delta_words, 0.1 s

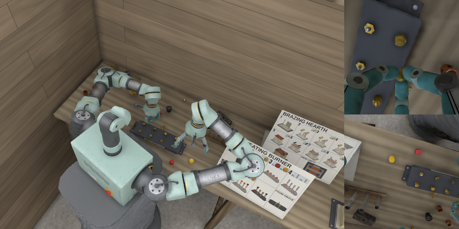R 200 1074 625, 0 100 0, -77 0 64, 142, tips 0 -82 147, 71 41 147, -71 41 147. L 5 1284 873, -1 100 0, -43 -1 90, 8, tips 0 11 147, 10 -7 147, -11 -6 146. Base. Camera 2232, 8 81 58, 99 -10 0

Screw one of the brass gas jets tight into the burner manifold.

R right 1 L right 26 down 8 near 27 tipaway 0 close 8t500491496i489507493m511506494 B500500500
